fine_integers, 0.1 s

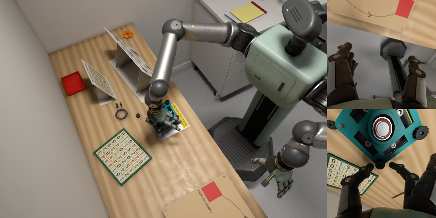R 596 -225 125, -3 4 -100, -70 71 5, 36, tips 0 -28 145, 23 103 128, 0 26 147, -23 103 128. L 439 282 277, 0 0 -100, 0 -100 0, 126, tips 0 76 145, 23 -74 147, 0 -74 147, -23 -74 147. Base. Camera 888 263 1222, -29 -43 -86, -80 61 -4
59605,-22465,12523,11861,-28907,-814,3638,0,-2810,14480,2303,10313,12849,0,2597,14704,-2303,10314,12849,43944,28217,27749,31376,-8,-1,12610,0,7574,14486,2303,-7408,14653,0,-7408,14653,-2303,-7408,14654,0,0,0

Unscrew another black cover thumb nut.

59682,-22477,12492,4230,-31075,-871,3613,0,-2762,14482,2303,10342,12834,0,2688,14696,-2303,10343,12833,43949,28176,27763,31388,-9,-1,12610,0,7575,14485,2303,-7408,14653,0,-7408,14653,-2303,-7408,14653,0,0,0
